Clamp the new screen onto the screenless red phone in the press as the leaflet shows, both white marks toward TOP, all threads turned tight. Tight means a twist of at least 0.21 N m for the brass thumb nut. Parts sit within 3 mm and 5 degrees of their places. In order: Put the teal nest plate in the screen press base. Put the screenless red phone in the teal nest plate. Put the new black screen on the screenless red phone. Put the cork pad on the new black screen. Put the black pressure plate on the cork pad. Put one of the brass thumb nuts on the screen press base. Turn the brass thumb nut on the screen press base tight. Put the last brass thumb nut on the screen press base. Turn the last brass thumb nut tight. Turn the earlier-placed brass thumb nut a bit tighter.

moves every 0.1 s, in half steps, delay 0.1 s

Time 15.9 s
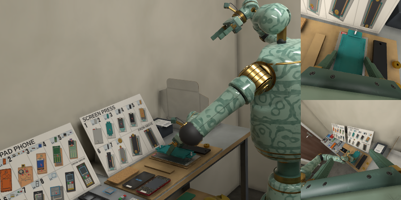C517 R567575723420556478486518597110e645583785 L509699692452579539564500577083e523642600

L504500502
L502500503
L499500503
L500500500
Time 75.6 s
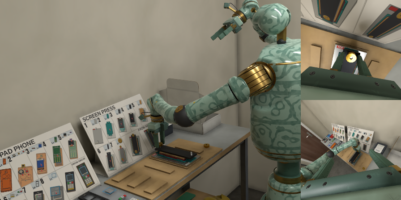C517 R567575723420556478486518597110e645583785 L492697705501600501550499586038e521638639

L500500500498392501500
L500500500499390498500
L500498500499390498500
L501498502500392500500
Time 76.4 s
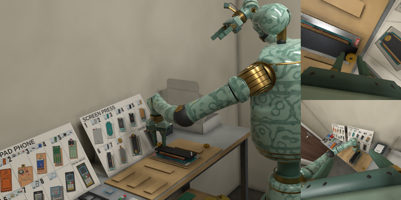C517 R567575723420556478486518597110e645583785 L492697705501600501409500542038e521638639

L500498500498392501500
L500498500498392501500
L502500499499392498500
L502500499499390498500
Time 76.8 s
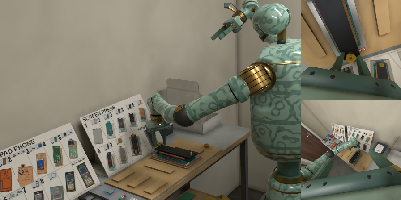C517 R567575723420556478486518597110e645583785 L492697705500600500407500462038e521637639

L500498500500390500500
L500498500500392500500
L502498499500392500500
L502498499500390500500
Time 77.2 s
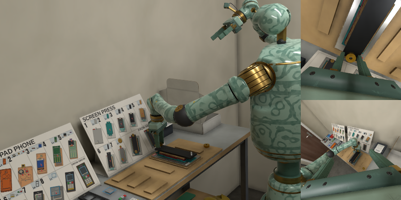C517 R567575723420556478486518597110e645583785 L492697705500600500466501406038e521637639

L500500500500390500500
L500500500499392498500
L500498500499392498500
L502498499500392500500
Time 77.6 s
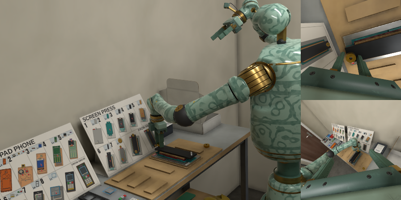C517 R567575723420556478486518597110e645583785 L492697705501600500546500411038e521637639

L502500499500398500500
L502500499500436500500
L500498500
L500498500500498500500
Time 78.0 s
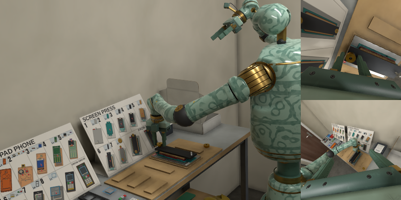C517 R567575723420556478486518597110e645583785 L492697705500600501588500452038e521637639

hold
L502500499500502500486
L500500500500506500500
L500500500500518500500
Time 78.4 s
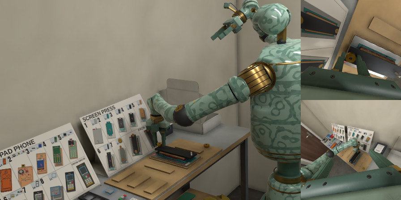C517 R567575723420556478486518597110e645583785 L492697705500600501587500452029e521637639

L502498499501554502500e496494498
L502500499501590502500
L502500499500606500493
L502500499500610500504
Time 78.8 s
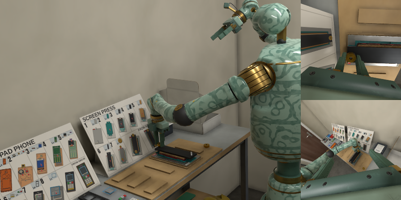C517 R567575723420556478486518597110e645583785 L492697705500600501555501416029e520637638

L502500499500610500500
L502500499500608500500
L502500499500608500500
L502500499502610499500
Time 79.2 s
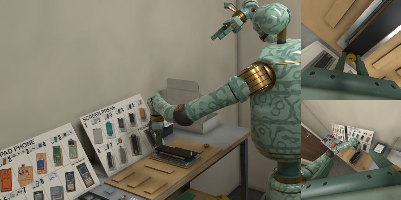C517 R567575723420556478486518597110e645583785 L492697705500600500475500403029e521637639

L502500499502610499500
L502500499501604502500
L502500499501578502500
L502500499500550500500
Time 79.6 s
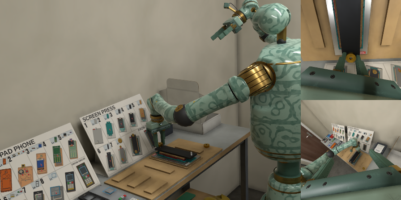C517 R567575723420556478486518597110e645583785 L492697705500600501414500449029e521637639

L502500499500538500500
L502500499500536500500
L502500499500536500500
L502500499500536500500
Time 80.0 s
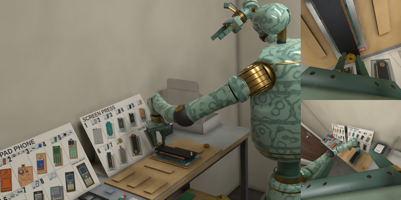C517 R567575723420556478486518597110e645583785 L492697705500600500403500477029e521637639

L502500499500536500500
L502500499500536500500
L502500499500536500500
L502500499500536500500
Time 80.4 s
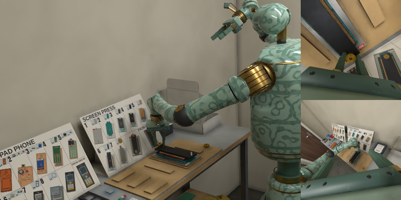C517 R567575723420556478486518597110e645583785 L492698705500600500400500505029e521637639

L502500499500536500500
L502500499500540500500
L502500499502566499500
L502500499502594499500
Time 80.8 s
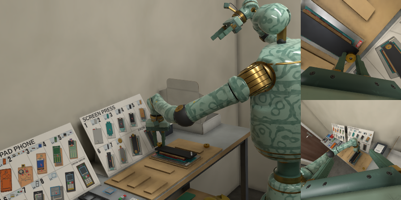C517 R567575723420556478486518597110e645583785 L492698705500600500407500537029e521637639

L502500499500606500500
L502500499501608502500
L502500499501608502500
L502500499500610500500
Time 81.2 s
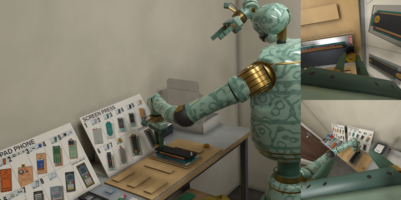C517 R567575723420556478486518597110e645583785 L492698705500600500461500592029e521638639

L502500499500610500500
L502500499501608502500
L502500499501608502500
L502500499502610499500
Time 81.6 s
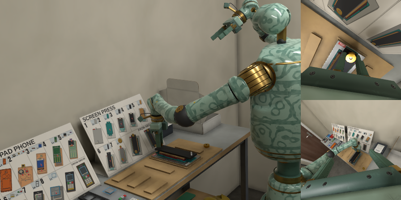C517 R567575723420556478486518597110e645583785 L492698705500600500542500591029e522638639

L502500499502610499500
L502500499500610500500
L500500500500608500500
L500500500502602499500
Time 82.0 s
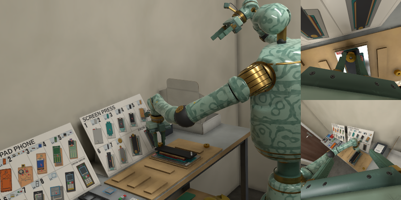C517 R567575723420556478486518597110e645583785 L492698705500600500595500530028e522638639

L500500500502564499500
hold
hold
L501500502500500500500
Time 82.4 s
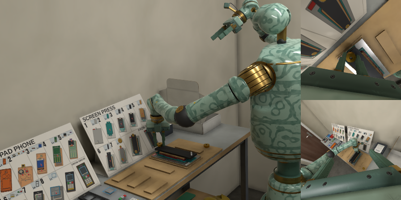C517 R567575723420556478486518597110e645583785 L492698705500600500600500492027e522638639

L501500502500500500510
L501500502500494500500
L500498500500482500500
L501498497500446500500
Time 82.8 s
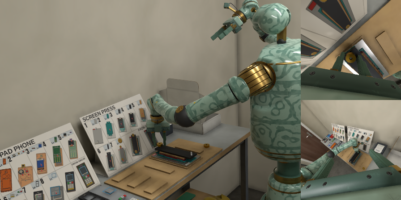C517 R567575723420556478486518597110e645583785 L492698705500600500600500496037e522638639

L501498497500410500500
L500500500500394500500
L500500500500392500500
L502498499500392500500
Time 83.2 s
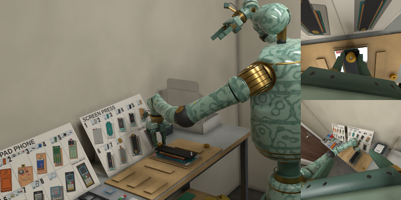C517 R567575723420556478486518597110e645583785 L492698705500600500581500559037e522638639

L502498499499390498500
L500498500499390498500e497492502
L500498500498392501500
L499500498498392501500
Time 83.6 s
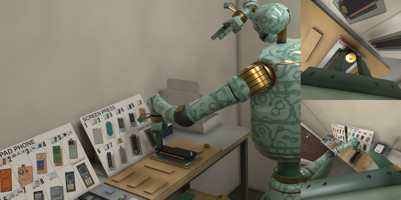C517 R567575723420556478486518597110e645583785 L492698705500600500511499599037e521638639

L502500499499390498500
L502500499499390498500
L500498500500392500500
L500498500500392500500
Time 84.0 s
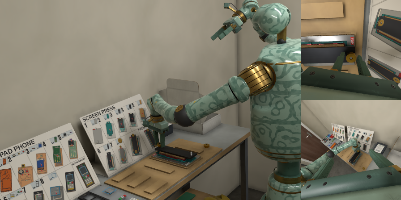C517 R567575723420556478486518597110e645583785 L492698705501600500434500575037e521638639

L502500499499390498500
L502500499499390498500
L500500500499392498500
L500498500500392500500
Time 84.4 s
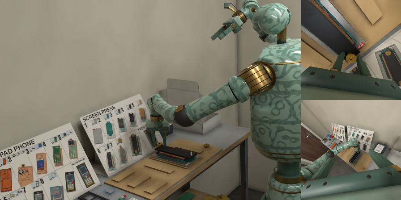C517 R567575723420556478486518597110e645583785 L492698705501600501400501503037e521638639

L500498500498390501500
L501500497499390498500
L502498499499392498500
L500498500500392500500
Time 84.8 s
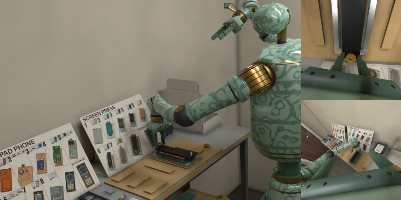C517 R567575723420556478486518597110e645583785 L492698705501600501431501428037e521638639

L500500500500392500500
L502500499499390498500
L502498499499390498500e495494499
L500498500500392500500
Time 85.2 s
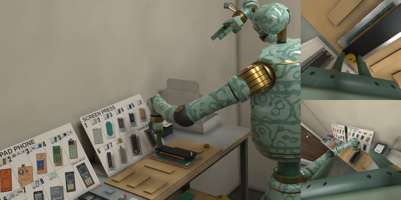C517 R567575723420556478486518597110e645583785 L492698705501600501507500400037e521638639

L500498500500392500500
L500498500500392500500
L502498499500398500500
L502500499500436500500
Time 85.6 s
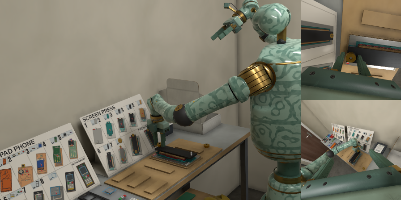C517 R567575723420556478486518597110e645583785 L492698705500600501577500437037e521637639

hold
L500500500500498500500
L500498500
hold
hold
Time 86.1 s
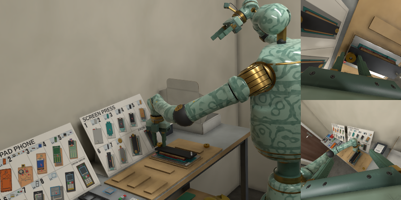C517 R567575723420556478486518597110e645583785 L492698705500600501588500452037e521637638

hold
L502498499
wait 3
L500498500500506500487
L500498500500518500500
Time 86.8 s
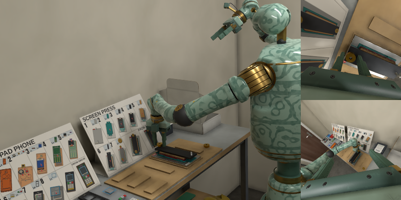C517 R567575723420556478486518597110e645583785 L492698705500600501587500452037e520637638

L502498499500554500500
L502498499500590500500
L502498499500606500493
L502498499500608500500
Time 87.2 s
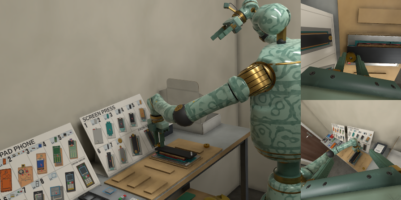C517 R567575723420556478486518597110e645583785 L492698705500600501554500416029e521637639

L502498499500608500500
L502498499502610499500
L502500499503610501500
L502500499501610502500
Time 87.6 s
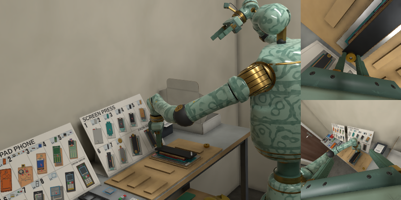C517 R567575723420556478486518597110e645583785 L492698705501600501475501403029e521637639

L502500499500608500500
L503500498500608500500
L503500498500610500500
L501500497500604500500
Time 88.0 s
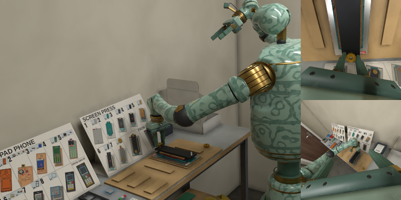C517 R567575723420556478486518597110e645583785 L492698705500600501412501453029e521638639

L501500497500578500500
L501500497500552500504
L501500497500538500500
L501500497500536500500
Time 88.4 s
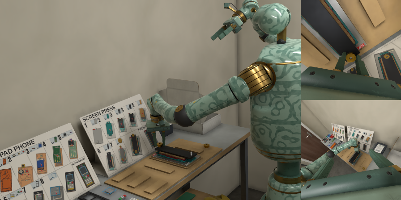C517 R567575723420556478486518597110e645583785 L492698706501600500400501505029e521638639

L501500497500536500500
L501500497500536500500
L501500497500536500500
L501500497500536500500
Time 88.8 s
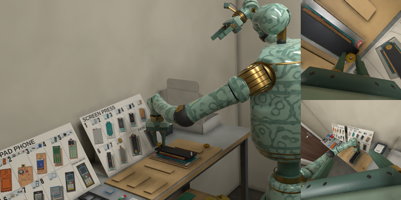C517 R567575723420556478486518597110e645583785 L492698705501600500405501532029e521638639

L501500497500536500500
L501500497500536500500
L501500497500534500500
L501500497500540500500
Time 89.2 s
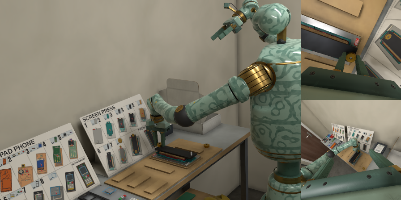C517 R567575723420556478486518597110e645583785 L492698705501600500418501557029e521638639

L501500497501566502500
L501500497501594502500
L501500497501606502500
L501500497500608500500
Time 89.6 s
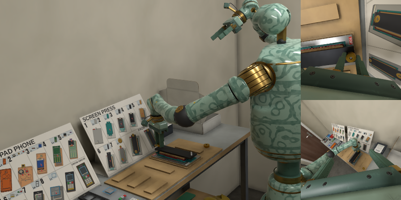C517 R567575723420556478486518597110e645583785 L492698705501600500461500592029e521638639

L501500497500610500500
L501500497501610502500
L501500497501608502500
L502500499500608500500
